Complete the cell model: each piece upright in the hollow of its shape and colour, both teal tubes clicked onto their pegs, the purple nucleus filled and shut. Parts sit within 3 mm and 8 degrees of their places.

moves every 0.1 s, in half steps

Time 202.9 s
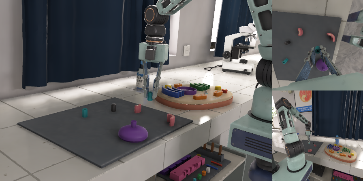C514 R520568510499600499595500468019e573456454

R581500593502500498500
R581500593502498498500
R581500593
R579500591
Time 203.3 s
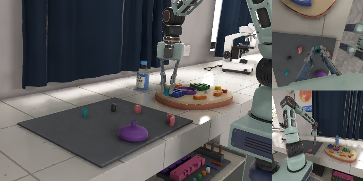C514 R537568530499600499595500468019e576454465

R581500593e494504540
R581500593502498498500
R579500593
R579500591
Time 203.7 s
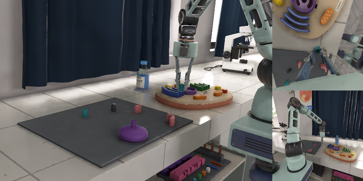C514 R555568550500600499595500469019e574455475

R579500591
R579502591500498500500e483520565
R579504591
R577508589
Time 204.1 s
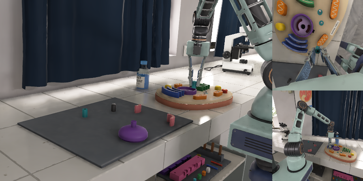C514 R572569570499600499595500470019e571459490

R577510587
R568514576502498498500
R554518560
R536522542
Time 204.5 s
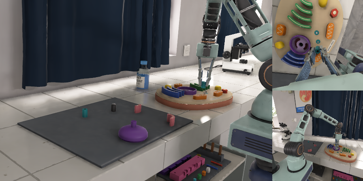C514 R585572585500600499596500471019e572465506

R523522527502500500500
R511518513
R504514504
hold
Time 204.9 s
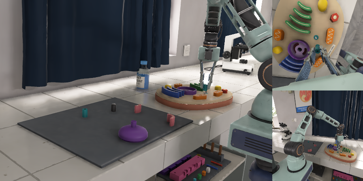C514 R588576588500600500596500471019e572468511

hold
R498500500
hold
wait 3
R500504498e494504499
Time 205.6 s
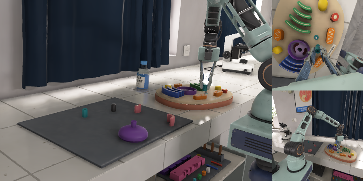C514 R587576588500600500596500471019e572468511

R500508498e492504501
R500510500
R500510500
R500510500
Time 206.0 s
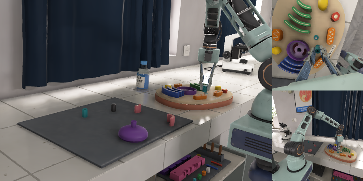C514 R587578588500600500596500471019e571469511

R500510498
R500512500
R500512500
hold
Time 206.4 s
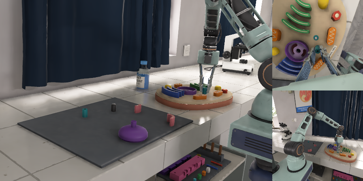C514 R587580588500600500596500471019e570470512

hold
hold
R500504500
R500508500
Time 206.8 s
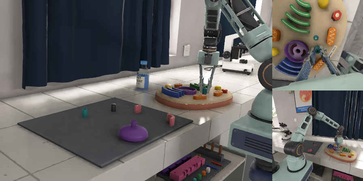C514 R587581588500600500596500471019e570470512

R500512500
R500512500
R500516500
R500520500
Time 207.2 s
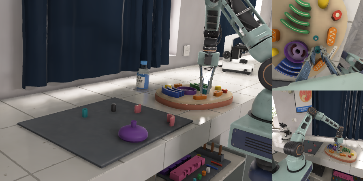C514 R588582588500600500596500471019e570470513

hold
hold
R498514500
R498510500
R498502500
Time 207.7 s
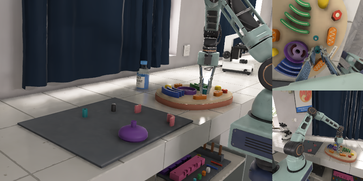C514 R588582588500600500596500471019e570470513

R498496500
hold
hold
R500500500
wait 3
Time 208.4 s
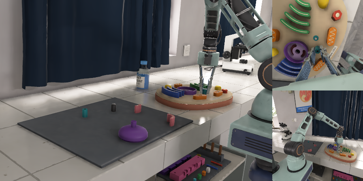C514 R588582588500600500596500471019e570470513

R500500500500500500510
R500500500500500500509
hold
hold
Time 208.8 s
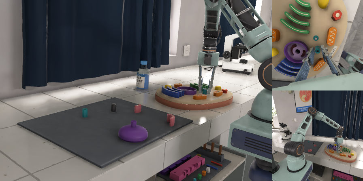C514 R587582588500600500596500471028e570470513

R500494500
R500482498
R496466498
R490452495
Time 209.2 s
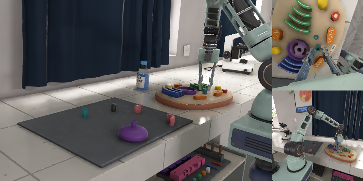C514 R587576587500600500596500471028e571468511

R473448485
R441458468
R414472453500500500504
R401484445500502500500
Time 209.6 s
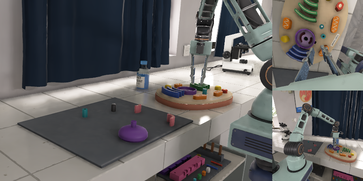C514 R573568580500600500596500471032e570464501

R396490441e476492441
R396494441e474498445
R394496441e477500451
R395498443500502502500e479502456
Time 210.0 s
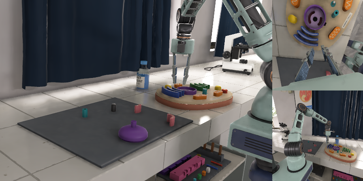C514 R550567567500600500595500470032e565462489

R395500443
R394500441
R394500441
R396500441
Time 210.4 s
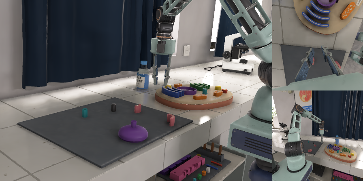C514 R524567552500600500595500469032e558465478

R394500441498502502500
R396500441e465524468
R398500441
R396500441
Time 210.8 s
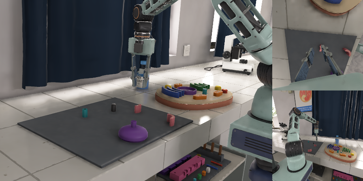C514 R504566541500600500595500468032e552469473

R398502441500502502500
R398502441
R396504441
R396508441e457552487
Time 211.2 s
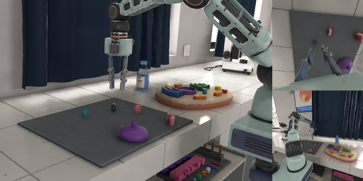C514 R481567528500600500594500467032e545477469

R398514441500502502500
R399522443
R407528448
R426536460
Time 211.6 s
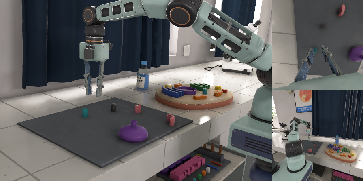C514 R460572517500600500594500466032e535491469

R447542470
R469540485
R486534495
R494522497
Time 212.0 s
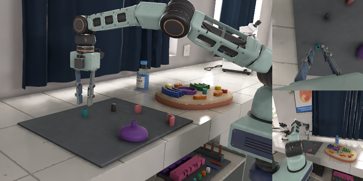C514 R454580513499600500594501466032e531499471

R500514500
R500506500
hold
hold
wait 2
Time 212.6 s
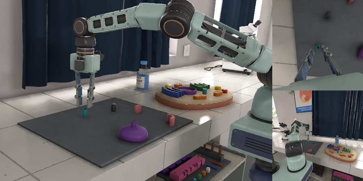C514 R454581513499600500594501466032e531500470

hold
R500500502
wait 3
R502514500500502500500
R504526500
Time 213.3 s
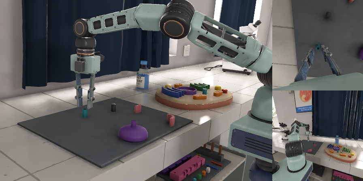C514 R455584513499600500594501465032e530500470

R502534500
R500532500
R500524500
R500512500500502500468
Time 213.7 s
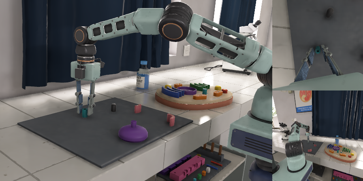C514 R455589513499600500594501465032e530502470

R500504500
R500502500500500500500
hold
hold
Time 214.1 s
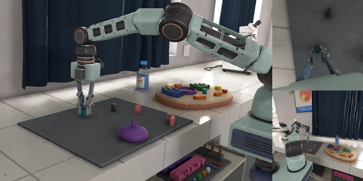C514 R455589514499600500594501465018e530502470

hold
R500498500
R500488500
R502474500
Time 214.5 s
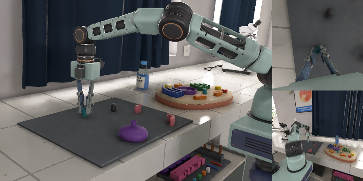C514 R455587513499600500594501465018e530502470

R510454505
R521436512e515466495
R543428529e523450494
R566430543e535436496
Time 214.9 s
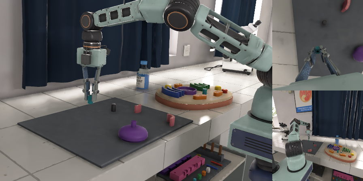C514 R461574518498600500594501465018e533494469

R587444555500498498500e540434498
R600460563
R604474567
R606484567
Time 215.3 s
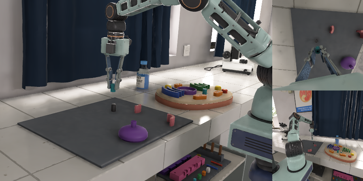C514 R483566531498600500594501466018e543479470

R608492568500498498500
R608496568e534464520
R608498568e530472521
R606500567500498498500
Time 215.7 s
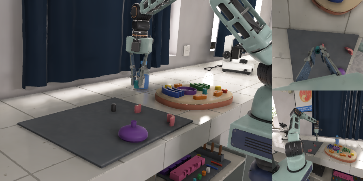C514 R507566546499600499594501467018e551471474

R608500568
R608500568
R608500568
R608500568500498498500e522490537
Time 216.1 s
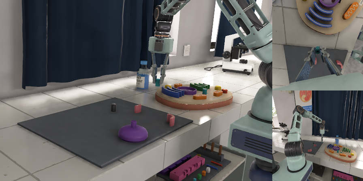C514 R530566560499600499595501468018e559466482

R608498568e520494538
R608500568e521496544
R608500568e521498548
R610500568500498498500e523502551
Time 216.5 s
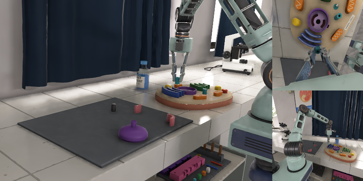C514 R554566575499600499595501469018e563465492

R610504566e522508555
R606506565e522512557
R606510565e522516561
R600514563502498498500
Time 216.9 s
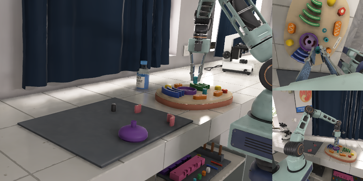C514 R578567589499600499595500470018e569467506

R587520553
R570524542
R547530529
R526530519
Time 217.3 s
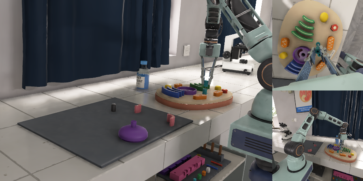C514 R591573598500600499595500470018e573472517

R511522509
R502514500500500500500
R500508498
R500504500
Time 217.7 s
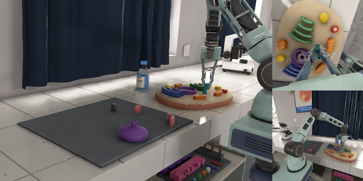C514 R592576598500600500595500470018e573473519

hold
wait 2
R500502500
R502504502
R502508502
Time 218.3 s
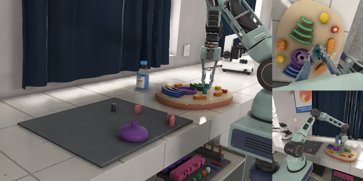C514 R592577598500600500595500470018e573474520

R500508502
R500510500
R500510500
R500510500
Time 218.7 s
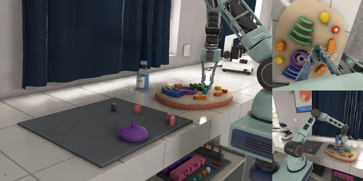C514 R592579599500600500595500470018e573474520

R500510500
R500508500
hold
R500502500
hold
